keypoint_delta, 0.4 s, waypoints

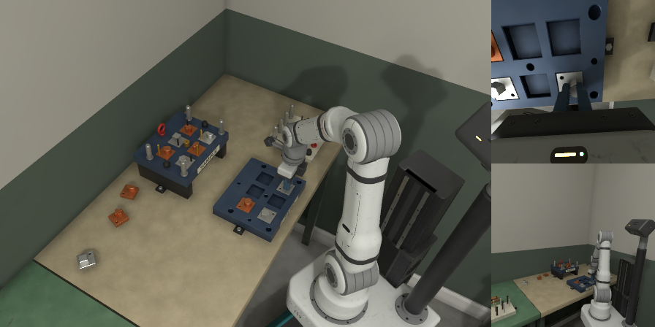R 180 1090 905, 0 100 0, 50 0 87, 13. Base. Camera 1142, 3 74 67, 100 -4 0

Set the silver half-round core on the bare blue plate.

R500500500494500489507500511 B500500500
